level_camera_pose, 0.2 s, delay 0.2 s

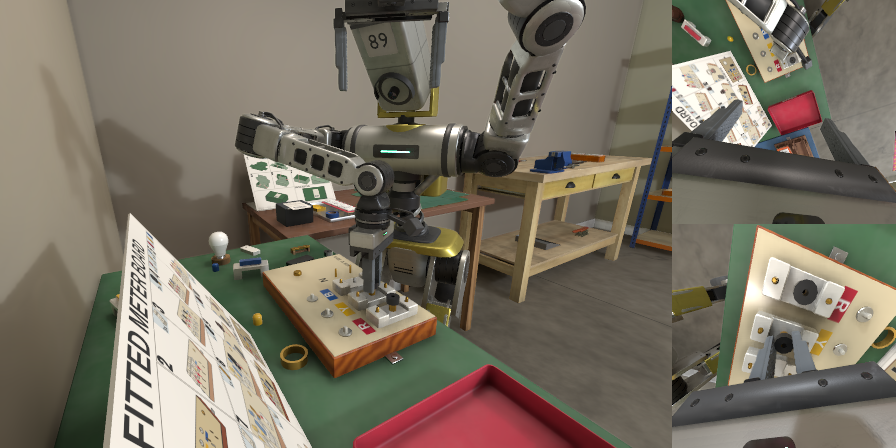R 67 304 588, 0 100 -1, -47 0 -88, 23. L 71 -55 474, 1 100 0, 100 -1 -9, 110. Base. Camera 1183, 0 29 96, 100 2 0
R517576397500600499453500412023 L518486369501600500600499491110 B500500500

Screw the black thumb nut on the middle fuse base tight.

R517576397500600500403500477000
